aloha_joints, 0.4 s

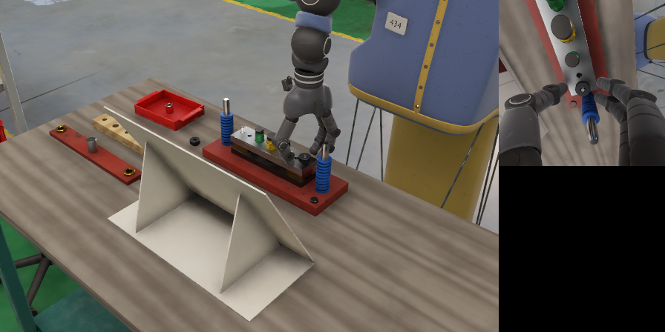R joints 119 22 -110 129 -67 15 33, 547 -14 950, 0 0 -100, -95 30 0, 50, tips 0 -37 177, 15 35 178, -15 35 178. Torso joints 606. Camera 1372 626 1651, -58 -57 -58, -70 72 -1
[2.073, 0.391, -1.916, 2.253, -1.174, 0.270, 0.572, 0.33, 0.000, -0.037, 0.177, 0.015, 0.035, 0.178, -0.015, 0.035, 0.178, 0.606]

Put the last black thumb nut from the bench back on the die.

[2.136, 0.428, -1.907, 2.241, -1.193, 0.348, 0.501, 0.33, 0.000, -0.037, 0.177, 0.015, 0.035, 0.178, -0.015, 0.035, 0.178, 0.605]
